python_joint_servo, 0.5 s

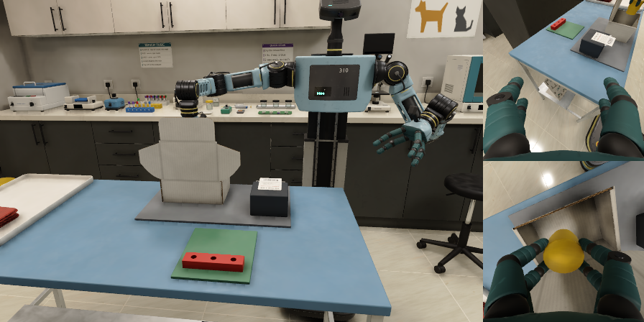R joints 62 73 -57 79 81 -94 -70, 476 -502 169, 0 0 -100, 29 96 0, 40, tips 19 -28 130, 19 29 131, -19 28 130, -19 -27 130. L joints 5 30 4 122 68 -79 57, 486 171 200, 47 -67 -57, -82 -57 0, 112, tips 19 66 131, 19 -66 131, -19 -66 131, -19 66 131. Torso joints 740. Base. Camera 1505 -116 514, -92 -19 -33, -19 98 -2
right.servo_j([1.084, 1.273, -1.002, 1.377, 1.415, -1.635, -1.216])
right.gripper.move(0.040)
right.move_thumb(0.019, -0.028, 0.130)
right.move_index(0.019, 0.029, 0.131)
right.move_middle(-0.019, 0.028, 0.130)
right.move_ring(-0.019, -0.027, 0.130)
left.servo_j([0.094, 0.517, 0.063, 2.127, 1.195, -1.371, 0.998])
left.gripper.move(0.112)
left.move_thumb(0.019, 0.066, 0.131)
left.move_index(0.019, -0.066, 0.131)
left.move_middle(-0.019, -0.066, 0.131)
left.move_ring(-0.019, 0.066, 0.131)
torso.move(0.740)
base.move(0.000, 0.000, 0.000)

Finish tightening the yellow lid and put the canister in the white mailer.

right.servo_j([1.042, 1.252, -1.085, 1.330, 1.422, -1.507, -1.243])
right.gripper.move(0.026)
right.move_thumb(0.019, 0.000, 0.119)
right.move_index(0.019, -0.013, 0.110)
right.move_middle(-0.019, -0.013, 0.110)
right.move_ring(-0.019, 0.013, 0.111)
left.gripper.move(0.086)
left.move_thumb(0.019, 0.050, 0.131)
left.move_index(0.019, -0.049, 0.131)
left.move_middle(-0.019, -0.050, 0.131)
left.move_ring(-0.019, 0.050, 0.131)
